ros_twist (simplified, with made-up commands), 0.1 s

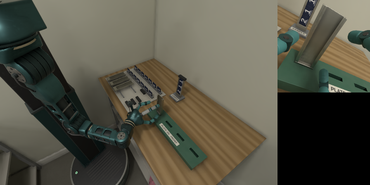R 337 357 968, 27 96 -1, 96 -27 -1, 86, tips 0 -52 153, 44 25 152, -45 26 152. Base. Camera 616 -28 1551, -52 51 -69, 73 68 -5

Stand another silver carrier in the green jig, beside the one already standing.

twist: {linear: {x: -0.096, y: 0.004, z: -0.001}, angular: {x: -0.41, y: 0.24, z: 0.35}}
gripper: {position: 0.081}
thumb: {thumb_x: 0.000, thumb_y: 0.027, thumb_z: 0.000}
index: {index_x: -0.033, index_y: -0.022, index_z: 0.000}
middle: {middle_x: 0.026, middle_y: -0.014, middle_z: 0.000}
cmd_vel: {linear: {x: 0.000, y: 0.000}, angular: {z: 0.00}}
